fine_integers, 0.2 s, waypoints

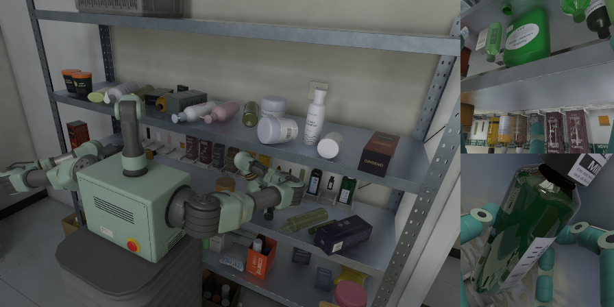R 551 -236 1006, 16 -46 -87, -30 82 -49, 47, tips 0 -47 146, 13 20 141, -14 20 141. L 326 395 1026, 46 -25 -85, 2 96 -27, 142, tips 0 82 147, 71 -41 147, -71 -41 147. Base. Camera -475 -539 1766, 81 39 -44, 46 -89 5
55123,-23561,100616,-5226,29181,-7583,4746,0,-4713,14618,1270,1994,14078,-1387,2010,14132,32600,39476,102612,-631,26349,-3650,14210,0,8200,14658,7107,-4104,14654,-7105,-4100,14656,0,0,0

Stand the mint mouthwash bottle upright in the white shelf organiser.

55456,-23756,100935,-5466,29026,-7690,3235,0,-922,13415,-222,-119,12879,225,-196,12909,32593,39465,102622,-631,26346,-3654,14210,0,8202,14656,7109,-4105,14653,-7109,-4102,14653,4,15,0
